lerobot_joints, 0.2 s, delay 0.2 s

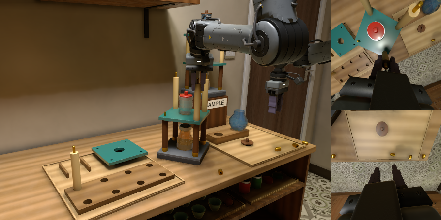R joints -30 7 -8 110 -13 -80 13, 240 -210 1001, 0 0 -100, 18 -98 0, 36. L joints -19 -2 -12 118 -14 -86 -14, 349 115 1109, 20 -15 -97, -61 -79 0, 22. Torso joints 769. Base. Camera -410 743 1292, 81 -52 -27, -54 -84 1
{"right_j1.pos": -29.8, "right_j2.pos": 7.4, "right_j3.pos": -7.8, "right_j4.pos": 110.4, "right_j5.pos": -12.7, "right_j6.pos": -79.5, "right_j7.pos": 12.9, "right_grip.pos": 38, "left_j1.pos": -19.4, "left_j2.pos": -2.2, "left_j3.pos": -11.6, "left_j4.pos": 117.9, "left_j5.pos": -14.1, "left_j6.pos": -86.2, "left_j7.pos": -13.9, "left_grip.pos": 24, "t1.pos": 768.8, "forward.pos": 0.0, "left.pos": 0.0, "turn_left.pos": 0.0}

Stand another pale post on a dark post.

{"right_j1.pos": -29.8, "right_j2.pos": 7.4, "right_j3.pos": -7.8, "right_j4.pos": 110.5, "right_j5.pos": -12.7, "right_j6.pos": -79.6, "right_j7.pos": 12.9, "right_grip.pos": 38, "left_j1.pos": -19.4, "left_j2.pos": -2.2, "left_j3.pos": -11.6, "left_j4.pos": 117.6, "left_j5.pos": -14.1, "left_j6.pos": -86.0, "left_j7.pos": -14.0, "left_grip.pos": 51, "t1.pos": 768.5, "forward.pos": 0.1, "left.pos": 0.1, "turn_left.pos": 0.0}
